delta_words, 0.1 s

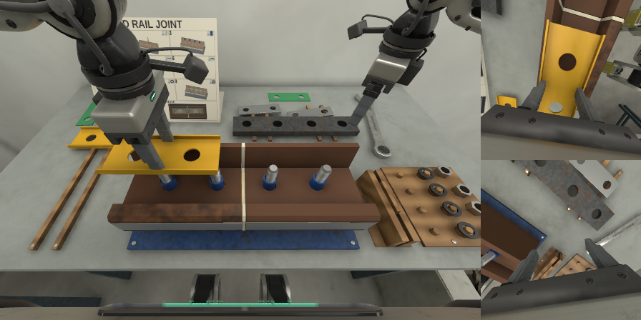R 276 262 347, 0 100 0, 61 0 79, 90. L -138 246 210, 0 100 0, 0 0 -100, 56. Base. Head 0 53. Camera 439, 0 80 61, 100 0 0

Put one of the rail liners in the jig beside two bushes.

R right 20 down 20 away 27 ccw 9 L right 32 down 2 near 10 tipaway 0 open 4 B500500500
